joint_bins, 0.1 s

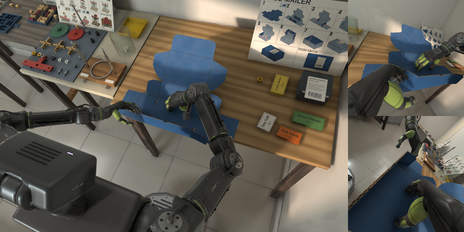R joints 56 17 -55 70 78 -73 -54, 529 -14 897, 5 0 -100, -2 100 0, 76, tips 15 1 125, 20 92 126, 4 92 125, -12 93 122, -28 94 107. L joints 61 72 -97 116 16 -2 116, 422 160 934, -1 -82 -57, -100 2 -1, 49, tips 15 -14 124, 21 -78 125, 4 -79 125, -12 -79 122, -28 -82 109. Torso joints 468. Base. Camera 50 -325 1866, 40 29 -87, 37 -92 -14

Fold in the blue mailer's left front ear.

128 128 128 128 128 128 128 206 128 128 128 128 128 128 128 128 128 128 128 128 128 128 128 125 122 133 129 129 121 129 135 128 128 128 128 128 128 128 128 128 128 128 128 128 128 128 128 128 128 128
